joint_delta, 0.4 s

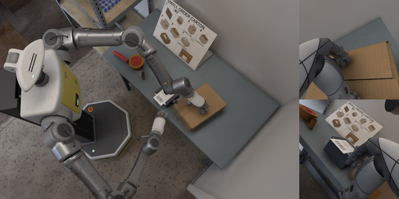R joints 42 67 -81 109 -10 2 69, 539 -156 79, 18 34 -92, 44 81 38, 57, tips 13 14 134, 25 87 136, 7 88 136, -11 88 131. L joints 96 13 -119 67 71 -19 62, 758 -136 131, 2 -3 -100, -78 62 -3, 73, tips 11 -6 134, 25 -95 136, 7 -96 135, -11 -96 131. Torso joints 758. Base. Camera 520 -455 1374, -2 32 -95, 99 -16 -7

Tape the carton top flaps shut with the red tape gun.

R555443410642506247535499t500500500i500499500m500500500r500500500 L491497500493489503508485t501496501i500500500m499502500r500500500 B500500500
